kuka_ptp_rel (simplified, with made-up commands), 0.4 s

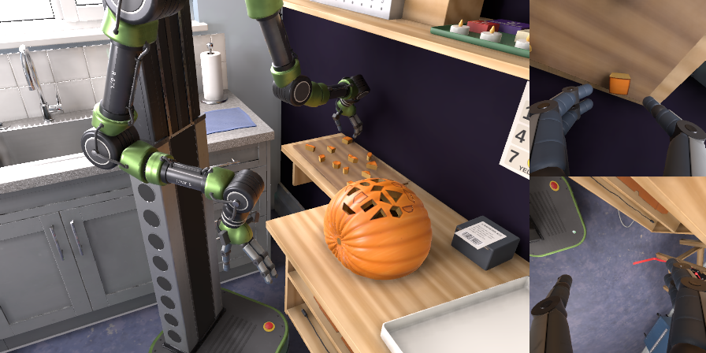R joints -7 -31 117 5 -107 16, 258 -203 67, 30 -6 -95, 94 -14 31, 126, tips 0 -75 146, 12 74 147, -12 74 147. L joints 64 15 70 -40 -77 -75, 248 721 67, 13 21 -97, -92 38 -4, 70, tips 0 44 145, 12 -43 147, -12 -43 147. Torso joints 815. Base. Camera 626 -830 778, -39 76 -52, 90 45 -1

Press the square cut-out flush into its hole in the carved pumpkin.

L: PTP_REL {A1 -0.30, A2 1.22, A3 -6.22, A4 -1.35, A5 3.38, A6 3.52}
L: GRIP(54.1)
L: SET_thumb({thumb_x 0.0, thumb_y -5.2, thumb_z 0.0})
L: SET_index({index_x 0.0, index_y 4.9, index_z 0.0})
L: SET_middle({middle_x 0.0, middle_y 5.0, middle_z 0.0})
